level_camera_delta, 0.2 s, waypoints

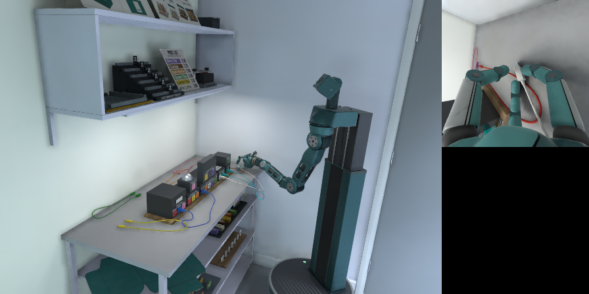R 160 806 2147, -58 56 58, 38 82 -42, 26, tips 0 -22 153, 19 11 152, -18 10 152. Base. Camera 1671, 1 30 95, 100 -4 0

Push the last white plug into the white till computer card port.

R500502500500500500499t500499500i500501500m500500500 B500500500
